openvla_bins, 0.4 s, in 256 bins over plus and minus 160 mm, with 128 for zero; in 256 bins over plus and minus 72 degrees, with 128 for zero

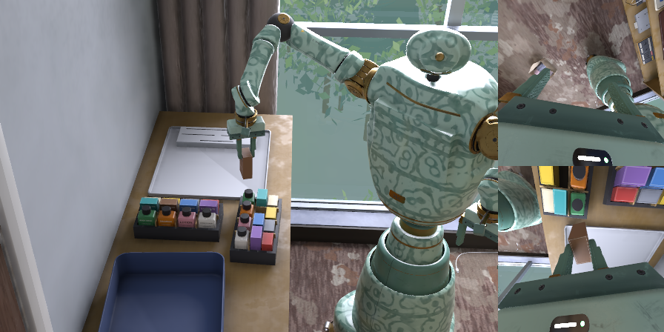R -9 -39 2071, 0 82 58, -98 13 -17, 30. L 592 220 1672, 0 82 57, -66 -43 62, 110. Base. Camera 1352, 0 -82 -57

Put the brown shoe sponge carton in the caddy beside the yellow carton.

150 163 78 128 149 143 63 128 128 128 128 128 128 255 128 128 128
